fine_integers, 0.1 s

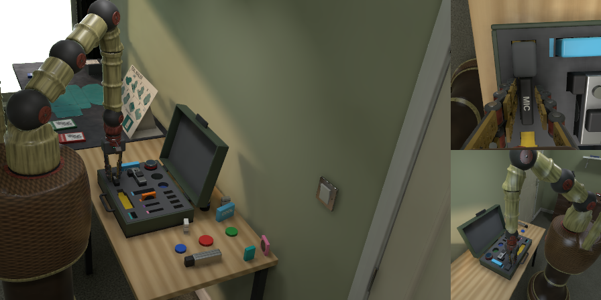R 406 246 94, 0 0 -100, 99 -11 0, 28. Base. Camera -272 -1371 1209, 54 69 -48, 82 -57 10
40604,24568,9435,23416,20936,-1,2763,0,0,0

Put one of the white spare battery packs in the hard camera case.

40694,24580,10356,23413,20933,-7,2763,-1,15,1
